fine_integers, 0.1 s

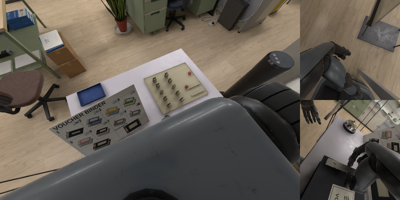R 150 -1 772, 1 2 -100, 13 99 2, 5, tips 17 30 107, 25 58 109, 6 44 66, -13 41 58. L -86 326 582, 69 -11 -72, 56 -54 62, 96, tips 17 13 122, 29 -106 123, 6 -107 125, -18 -107 121. Base. Head -25 66. Camera 104 -25 1501, 37 -17 -91, -42 -91 0
15014,-66,77222,1999,31247,300,483,1706,2983,10727,2495,5814,10890,560,4416,6554,-1336,4112,5840,-8639,32562,58198,22770,11699,8383,9600,1692,1268,12195,2906,-10601,12347,560,-10694,12458,-1799,-10701,12100,0,0,0,-4369,11511

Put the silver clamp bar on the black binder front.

15099,-107,77016,2005,31251,301,0,1831,3305,10592,2498,5435,10760,560,4417,6544,-1323,4117,5834,-8642,32556,58203,22770,11700,8381,9600,1683,1261,12197,2905,-10594,12350,560,-10685,12460,-1800,-10704,12098,-1,-1,0,-4365,11506
